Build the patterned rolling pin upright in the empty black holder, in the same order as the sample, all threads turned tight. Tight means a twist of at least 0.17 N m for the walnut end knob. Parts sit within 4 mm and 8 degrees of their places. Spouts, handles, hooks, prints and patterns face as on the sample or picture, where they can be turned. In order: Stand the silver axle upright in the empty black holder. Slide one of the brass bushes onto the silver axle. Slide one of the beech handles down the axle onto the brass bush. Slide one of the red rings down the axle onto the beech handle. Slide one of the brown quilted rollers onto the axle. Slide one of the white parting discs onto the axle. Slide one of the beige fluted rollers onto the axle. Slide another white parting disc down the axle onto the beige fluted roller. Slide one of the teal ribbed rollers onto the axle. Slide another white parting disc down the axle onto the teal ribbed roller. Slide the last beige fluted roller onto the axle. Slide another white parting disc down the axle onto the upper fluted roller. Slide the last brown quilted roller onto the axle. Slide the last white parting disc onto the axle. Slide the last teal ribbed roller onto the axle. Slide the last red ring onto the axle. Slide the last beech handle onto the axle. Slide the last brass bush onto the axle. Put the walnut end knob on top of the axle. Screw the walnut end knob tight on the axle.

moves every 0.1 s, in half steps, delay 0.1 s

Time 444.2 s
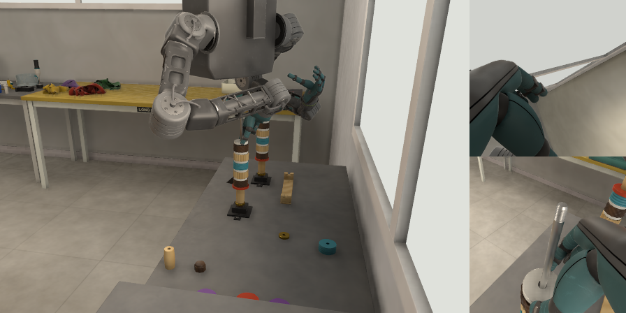C520 R509602578460591495493503600027t515518624i515576626m506544566r490541559e459564509 L564550613433437461433529568096t515512623i521394624m504394625r487393622e518569708

hold
Rt500504500i500496499
Rt500501500i500499500
Rt500499500i500501500
Rt500497500i500504500
Rt500495500i500505500
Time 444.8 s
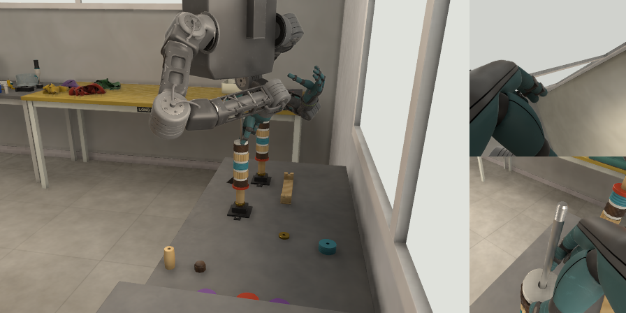C520 R509602578460591495493503600029t515516624i515577626m506544566r490541559e459564509 L564550613433437461433529568096t515512623i521394624m504394625r487393622e518569708

Rt500484500i500516500m500500504r500499503
Rt501478500i501524499m500500505r500499505
Rt501481500m500500506r500499505
Rm500500504r500500504
Rt500492499i500505499
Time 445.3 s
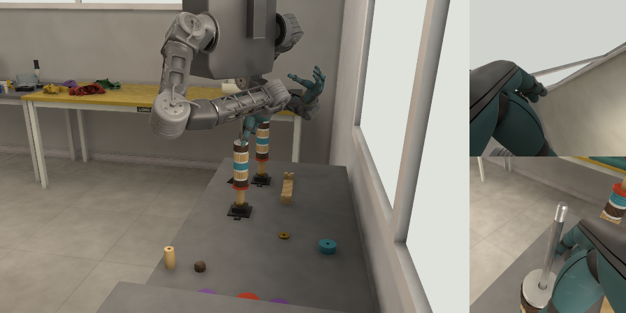C520 R509602578460591495493503600065t515493624i516603625m506544573r490540565e459564509 L564550613433437461433529568096t515512623i521394624m504394625r487393622e518569708

hold
Rm500500501
R502500499500502500500t500507501i500496501
R521496499t500516502i500488501
R542494499500506500500i500488501
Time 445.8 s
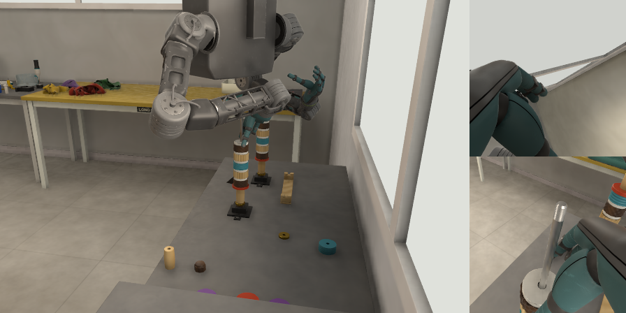C520 R511601578460591495494503600062t515494624i516598626m506544574r490540566e461564509 L564550613433437461433529568096t515512623i521394624m504394625r487393622e518569708

R562496494501516498500
R571502484500526500500
R562508475500532500500i500497499
R551514472501534498500t499500498i499497500
R536518472501534498500t500497499
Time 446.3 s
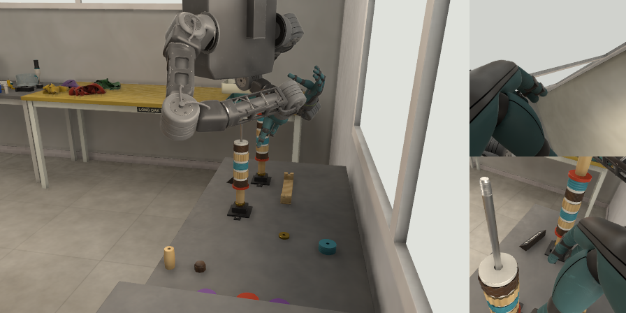C520 R527602573460592505517502598046t515504625i515588625m506544574r490540566e465565509 L564549613433437461433529568096t515512623i521394624m504394625r487393622e518569708

R529520470500536500500t500509500i500488500m500500498r500500499
R527522468500536500500t500501500i500498500m499500500r500499500
R525524467501534498500t500512500i501489500m500500498r500500499
R523526467501534498500t500498500i500506500m500500501r500500501
R522526464500534500500
